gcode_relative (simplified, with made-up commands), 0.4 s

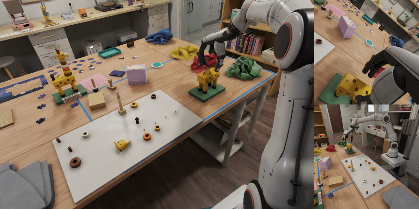R 624 -323 162, 3 1 -100, 99 11 3, 64, tips 21 24 177, 34 109 178, 9 109 178, -14 57 93, -31 56 85. Base. Camera 36 286 586, 69 -36 -63, -50 -86 -7

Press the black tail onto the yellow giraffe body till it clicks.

G91 G1 X0.0 Y0.0 Z0.0 A0.0 B0.0 C0.0 S87.1
M100 (thumb) -0.1 -32.6 0.3
M100 (index) -9.4 31.4 0.5
M100 (middle) -0.6 -43.6 -52.7
